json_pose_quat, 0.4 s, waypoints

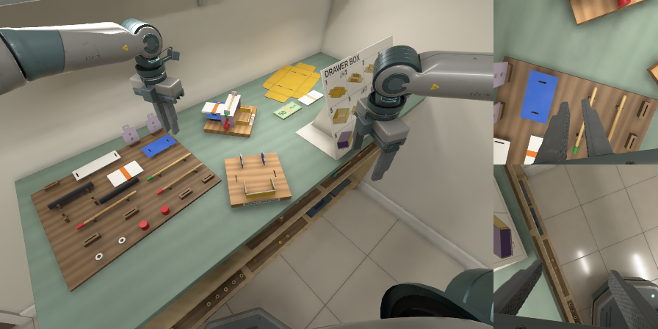R 444 -435 124, -2 -21 -98, -100 9 0, 100. L 712 78 122, 0 0 -100, -57 -82 0, 19. Base. Camera 131 -21 576, 63 -16 -76, -24 -97 0
{"right": {"position": [0.444, -0.435, 0.124], "rotation": [0.076, 0.672, -0.733, 0.071], "gripper": 0.100}, "left": {"position": [0.712, 0.078, 0.122], "rotation": [0.002, 0.954, -0.301, 0.000], "gripper": 0.019}, "base": [0.000, 0.000, 0.000]}

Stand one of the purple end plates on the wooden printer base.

{"left": {"position": [0.797, 0.232, 0.115], "rotation": [-0.002, 0.870, -0.494, 0.001]}}
